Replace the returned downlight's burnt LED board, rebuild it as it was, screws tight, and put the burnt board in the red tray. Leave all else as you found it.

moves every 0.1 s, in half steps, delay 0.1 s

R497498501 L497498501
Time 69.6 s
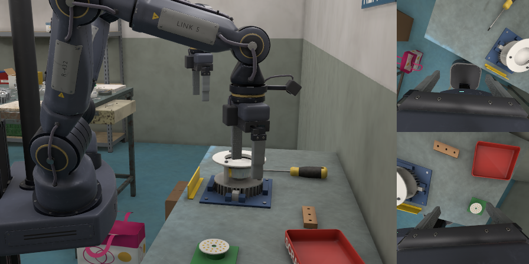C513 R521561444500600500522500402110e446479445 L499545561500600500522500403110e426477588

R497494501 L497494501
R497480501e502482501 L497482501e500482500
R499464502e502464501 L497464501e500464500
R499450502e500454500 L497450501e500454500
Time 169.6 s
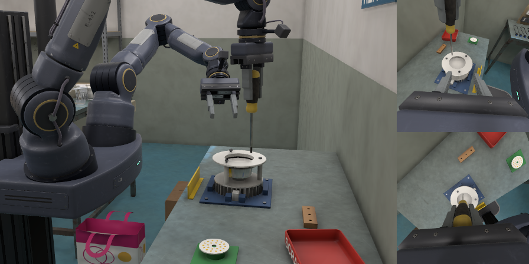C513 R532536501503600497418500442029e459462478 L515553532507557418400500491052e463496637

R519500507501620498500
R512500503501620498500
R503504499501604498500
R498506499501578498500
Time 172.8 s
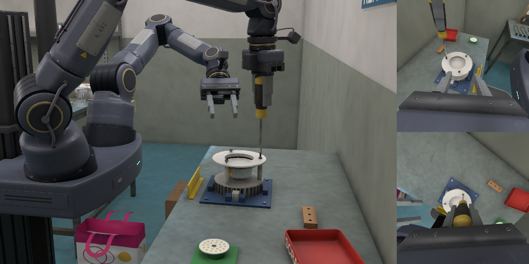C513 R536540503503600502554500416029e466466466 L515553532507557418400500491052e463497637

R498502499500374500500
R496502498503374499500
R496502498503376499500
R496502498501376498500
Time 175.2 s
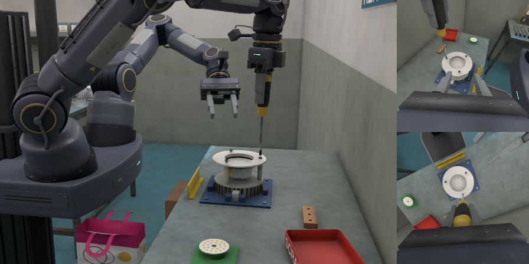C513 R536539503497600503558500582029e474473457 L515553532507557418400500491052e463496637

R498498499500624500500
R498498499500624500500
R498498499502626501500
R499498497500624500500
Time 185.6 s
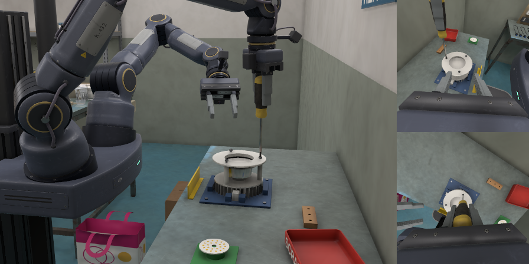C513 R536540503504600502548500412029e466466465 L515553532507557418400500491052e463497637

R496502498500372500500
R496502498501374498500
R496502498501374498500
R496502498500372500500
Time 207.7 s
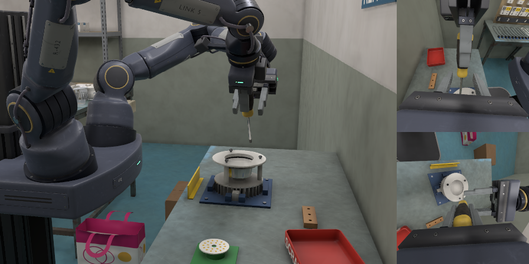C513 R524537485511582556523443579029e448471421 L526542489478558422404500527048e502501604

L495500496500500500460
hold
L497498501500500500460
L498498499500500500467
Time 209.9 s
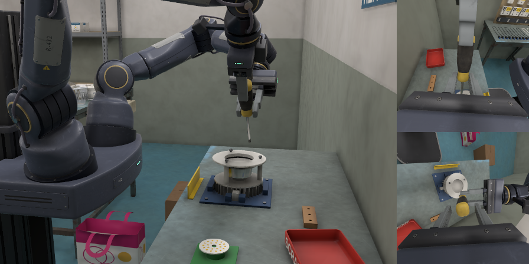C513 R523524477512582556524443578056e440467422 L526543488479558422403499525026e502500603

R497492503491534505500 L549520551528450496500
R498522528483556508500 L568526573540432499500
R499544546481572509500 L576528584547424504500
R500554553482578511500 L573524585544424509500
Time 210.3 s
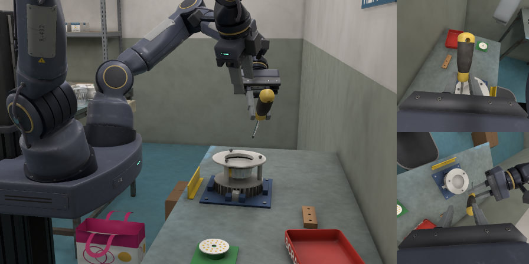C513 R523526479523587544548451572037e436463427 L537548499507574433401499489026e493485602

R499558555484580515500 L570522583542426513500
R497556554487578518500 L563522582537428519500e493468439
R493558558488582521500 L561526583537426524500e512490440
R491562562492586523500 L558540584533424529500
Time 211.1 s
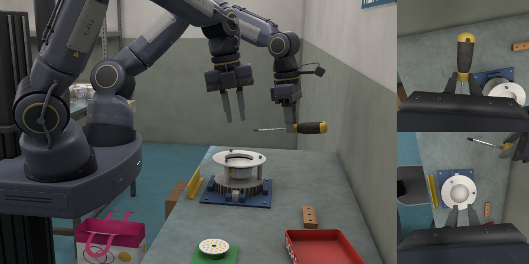C513 R521553507513599497594486469022e461463459 L563569533508600496464499407026e498480576

R487556562510580520500 L507616514504486506500
R489550548510560516500 L498602504502494501500
R493544530507538510500 L496578500
R495534515505520504500 L496556498
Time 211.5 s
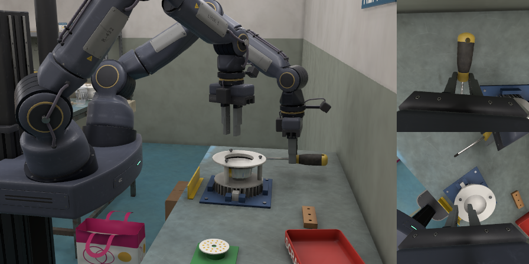C513 R519563517501600499574499433022e468467468 L564589536505600498471500404026e505488574

R497520505 L498538499498500499518
R497510501 L499520497
R498504499 L498506499
R499502497500500500500
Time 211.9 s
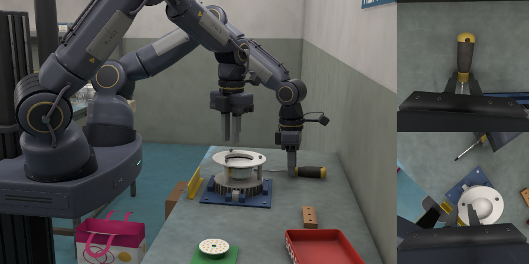C513 R519568518500600500570500429022e471470470 L564596536506600498471500404026e507493573

hold
hold
hold
L496480498
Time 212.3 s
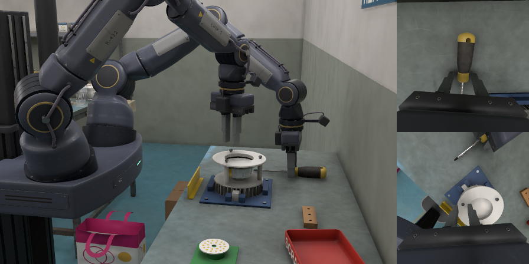C513 R519568518500600500570500429022e471470470 L564597535506600498471500404044e507493573

L496456500e489482510
L493426501e480468515
L490404507502500501503
L481398513
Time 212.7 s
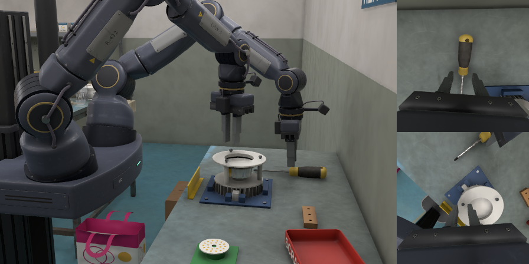C513 R519568518500600500570500429022e471470470 L564586536506600498471500404044e505489575

L469406525501498503500
L454422543501496503500
L442442559501494503500
L430466571501494503500
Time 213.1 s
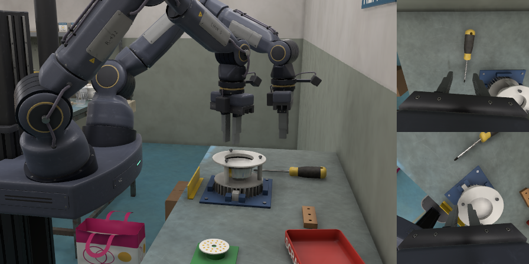C513 R519568518500600500570500429022e471470470 L557568542505600499473500404047e495477580

L425484577500492504500
L425494577502492505500
L427496577502492505500
L438496564500494504500
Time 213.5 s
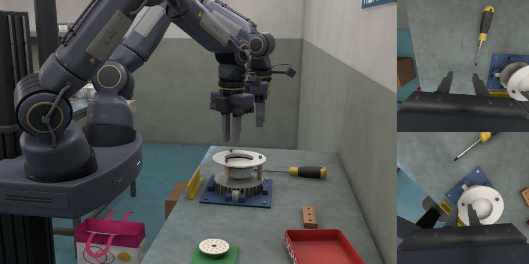C513 R519568518500600500570500429022e471470470 L542565558502600500478500403047e482468590

L451498548501496503500
L470498528501498503500
L486498511
hold
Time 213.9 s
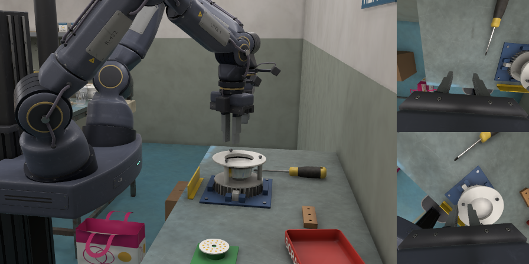C513 R519568518500600500570500429022e471470470 L533565567500600500480500402047e473464594

hold
R496512498
R497524497
R497528497
R499522497
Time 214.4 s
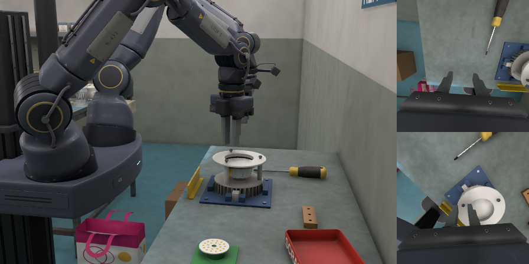C513 R519571518500600500570500429022e472471470 L533565567500600500480500402047e473464594

R498512499
hold
hold
R498498499500500500478
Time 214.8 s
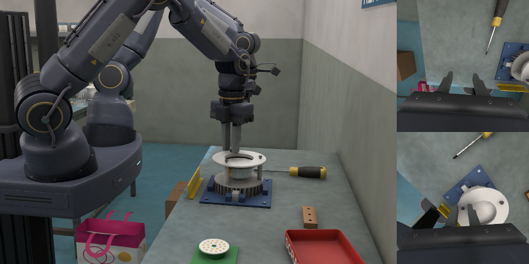C513 R519574518500600500570500429022e473472471 L533565567500600500480500402047e473464594

hold
hold
hold
hold
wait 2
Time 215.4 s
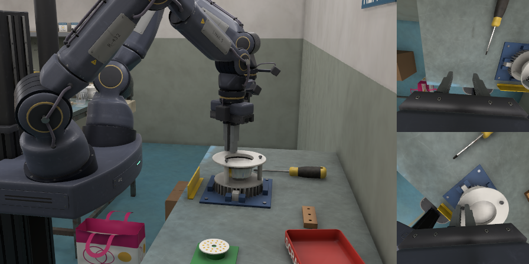C513 R519574518500600500570500429008e473472471 L533565567500600500480500402047e473464594

R496494498
R496490498
R498488499
R498488499
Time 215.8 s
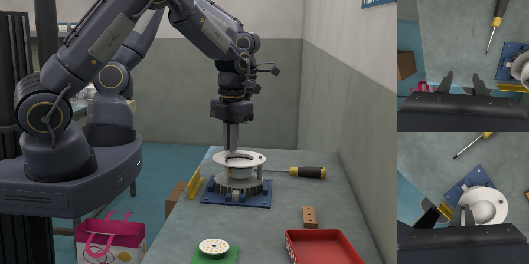C513 R519573518500600500570500429008e473471471 L533565567500600500480500402047e473464594

R498490499
hold
hold
hold
R501478494e495496487
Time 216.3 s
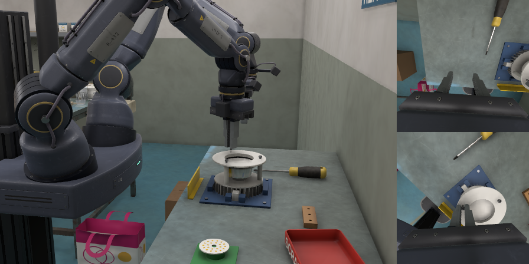C513 R519571518500600500570500429008e472471470 L533565567500600500480500402047e473464594

R503458488e490490480
R515456472
R526472453
R542488427
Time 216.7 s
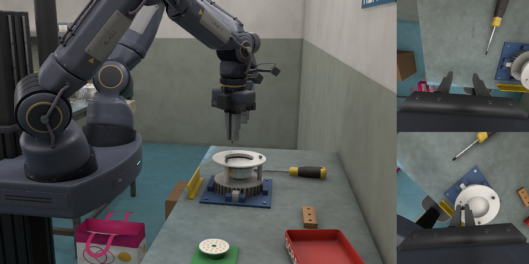C513 R520565515500600500570500429008e471469467 L533565567500600500480500402047e473464594

R554494408
R560498400
R562498399
R563500397
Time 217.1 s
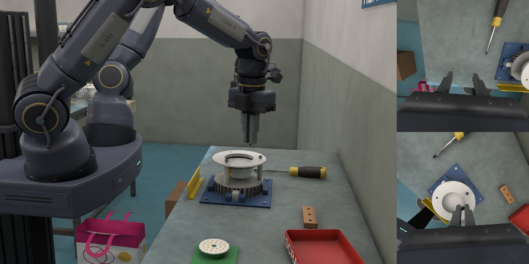C513 R533564496499600500570501429008e473473456 L533565567500600500480500402047e473464594

R560500400
R560502400
R560506400
R556520407
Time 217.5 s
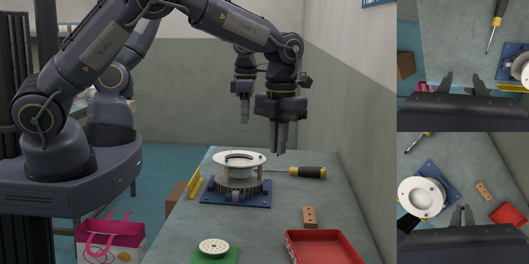C513 R544564477499600500570501429008e476477451 L533565567500600500480500402047e473464594

R550540415
R539566434
R527580455
R514576475
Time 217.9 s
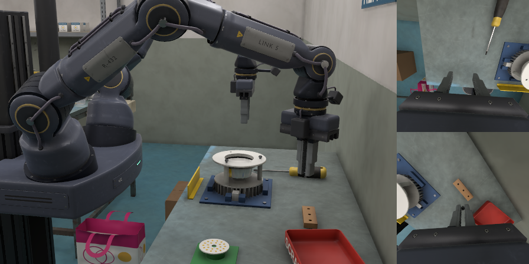C513 R555572460499600501570501429008e483487446 L533565567500600500480500402047e473464594

R504558491
R498534499
R497520501
R498508499
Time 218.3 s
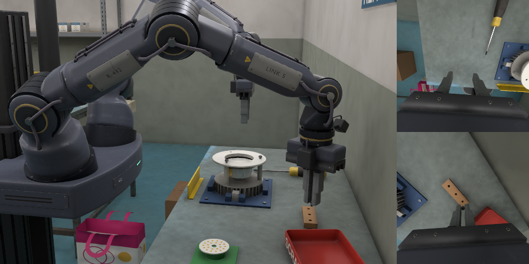C513 R557585457500600500570500429008e487494445 L533565567500600500480500402047e473464594

R498504499
hold
R497500501
hold
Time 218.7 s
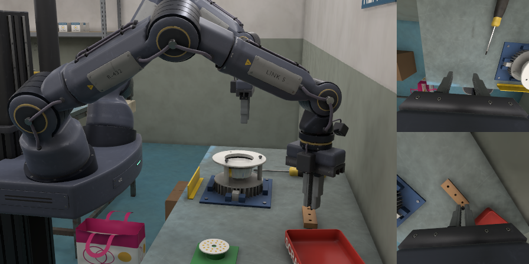C513 R557586457500600500570500429008e487495445 L533565567500600500480500402047e473464594

hold
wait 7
R497516501
R497534501501502498500
R496536500
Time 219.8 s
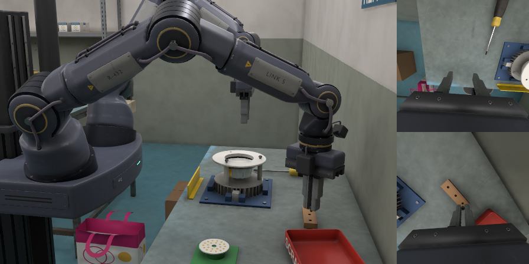C513 R557590457500600500570500428008e488496445 L533565567500600500480500402047e473464594

R498526499
R498516499
R498510499
hold
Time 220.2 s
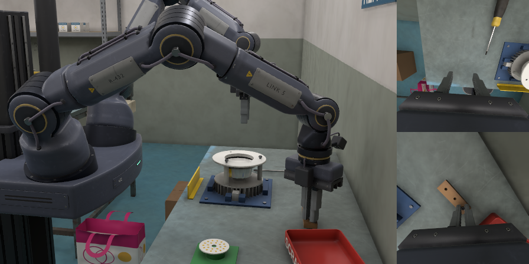C513 R557594457500600501569500428008e489498445 L533565567500600500480500402047e473464594

R498500499
hold
hold
R498500499500500500514
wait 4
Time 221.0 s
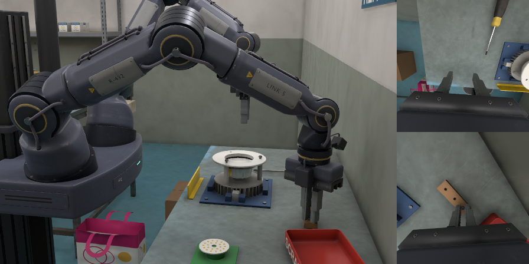C513 R557594457500600501569500428021e489498445 L533565567500600500480500402047e473464594

hold
R499486497
R499458497
R496424505
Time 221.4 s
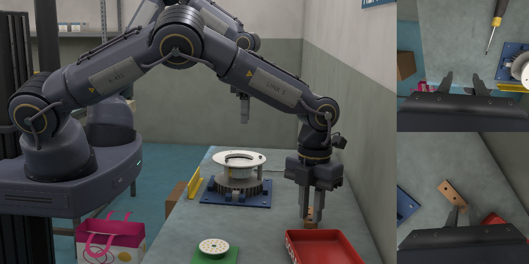C513 R557593457500600500569500428022e488498445 L533565567500600500480500402047e473464594

R486398511
R472392522
R456404537
R440422554
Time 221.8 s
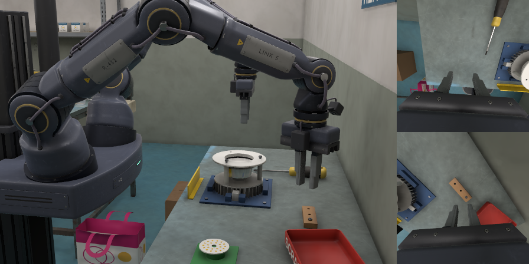C513 R554573460501600501569500428022e483487445 L533565567500600500480500402047e473464594

R423448566
R415470575e453448511
R408486581e457454513
R408496581e461462517
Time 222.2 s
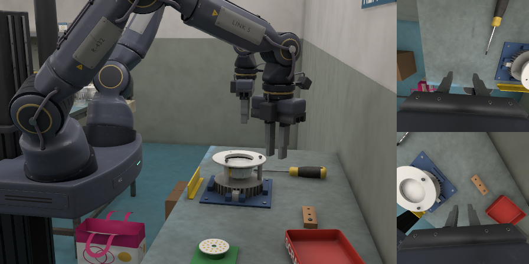C513 R536563476501600500569500428022e469472448 L533565567500600500480500402047e473464594

R408498579
R415500573
R430500560
R449506545
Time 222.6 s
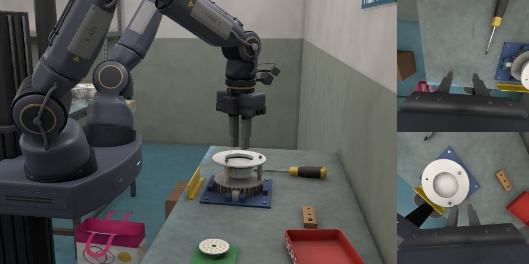C513 R520563490501600500569500428022e463466452 L533565567500600500480500402047e473464594

R468516527
R483520514
R492518503
R497510501
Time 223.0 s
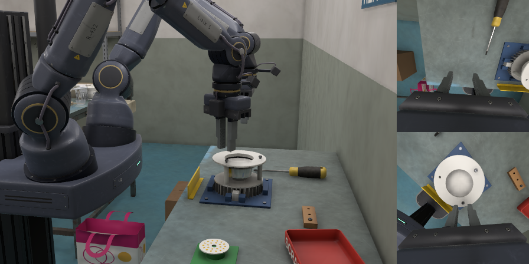C513 R514567495500600500569500428022e463465454 L533565567500600500480500402047e473464594

R498506499
R498504499
hold
hold
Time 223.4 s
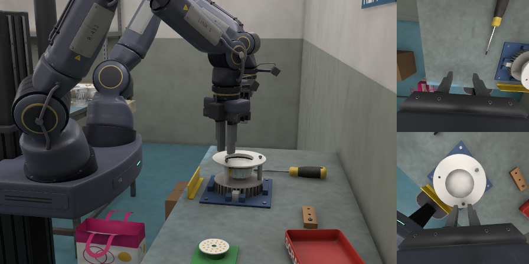C513 R514568495500600500569500428022e463465455 L533565567500600500480500402047e473464594

hold
R499510497
R501522498
R499528497
R498522499
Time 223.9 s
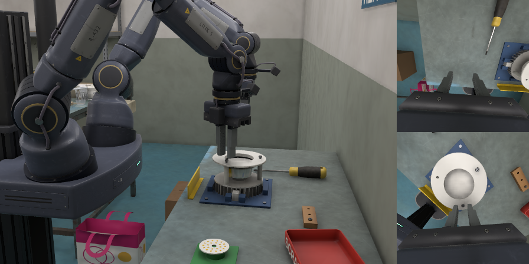C513 R515571495500600500569500428022e464466455 L533565567500600500480500402047e473464594

R498512499
hold
hold
R498498499500500500478
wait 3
